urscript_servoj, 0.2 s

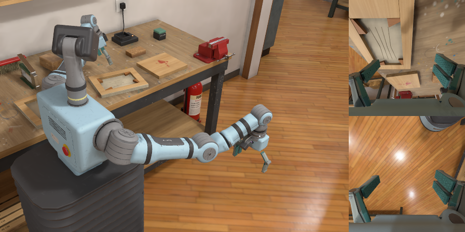R joints 68 21 46 9 -116 -16, 521 -387 35, 0 0 -100, 0 100 0, 120. L joints 79 45 34 25 -103 -49, 495 553 113, 33 -8 -94, 23 97 0, 120. Torso joints 276. Camera -447 -918 1005, 57 57 -59, 73 -68 5
servoj([1.1854, 0.3749, 0.8115, 0.1527, -2.0161, -0.2833]) # right
rq_move(0) # right
servoj([1.3755, 0.7854, 0.5897, 0.4386, -1.7987, -0.8501]) # left
rq_move(0) # left
set_torso([0.276])

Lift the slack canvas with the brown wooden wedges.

servoj([1.1819, 0.3742, 0.8067, 0.1533, -2.0087, -0.2831]) # right
servoj([1.3699, 0.7857, 0.5869, 0.4421, -1.7927, -0.8508]) # left
set_torso([0.278])
